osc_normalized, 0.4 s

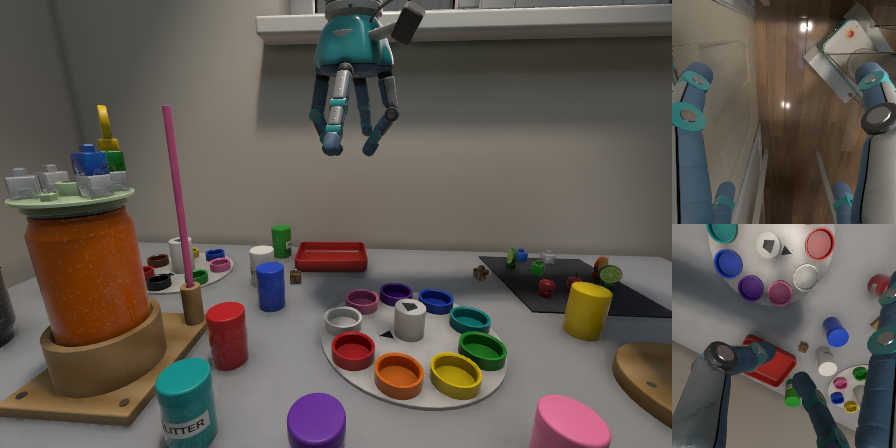R 412 -327 222, 4 -6 -100, 84 54 1, 23, tips 0 -18 123, 91 0 113, 0 19 123, -96 0 109. L 389 266 340, 0 0 -100, 0 -100 0, 126, tips 0 73 123, 73 0 123, 0 -73 123, -73 0 123. Base. Head -42 16. Camera 147 -62 232, 71 -64 -28, -67 -74 0

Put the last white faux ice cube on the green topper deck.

[-0.175, -0.506, -0.195, -0.039, -0.014, -0.463, 0.63, 0.000, 0.000, 0.000, 0.000, 0.000, 0.000, 0.000, 0.000, 0.000, 0.000, 0.000, 0.000, 0.000, 0.000, 0.000, 0.000, 0.000, 0.000, -1.00, 0.000, 0.000, 0.000, 0.000, 0.000, 0.000, 0.000, 0.000, 0.000, 0.000, 0.000, 0.000, 0.000, 0.000, 0.000, 0.000, 0.000]
